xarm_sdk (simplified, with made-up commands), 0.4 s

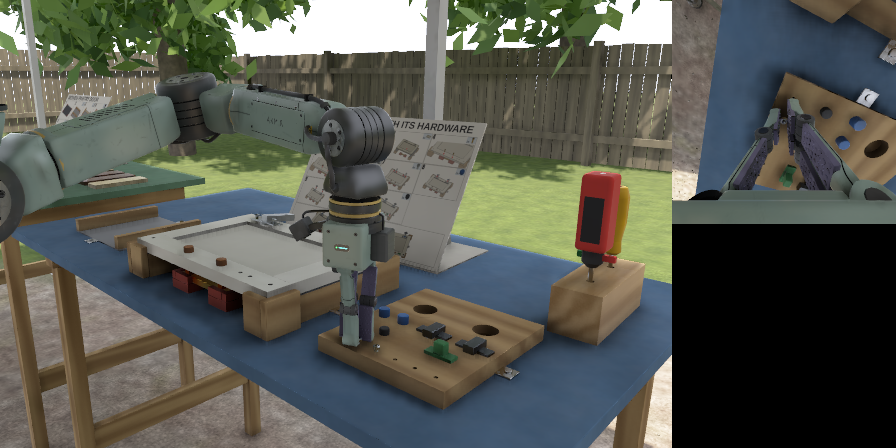R 571 -315 41, 0 0 -100, 93 38 0, 8. Base. Camera 77 -779 360, 68 68 -26, 71 -71 0
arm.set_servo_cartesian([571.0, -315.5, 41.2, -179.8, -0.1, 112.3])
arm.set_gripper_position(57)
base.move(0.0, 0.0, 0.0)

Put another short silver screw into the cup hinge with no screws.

arm.set_servo_cartesian([571.0, -315.5, 50.2, -179.8, -0.1, 112.3])
arm.set_gripper_position(0)
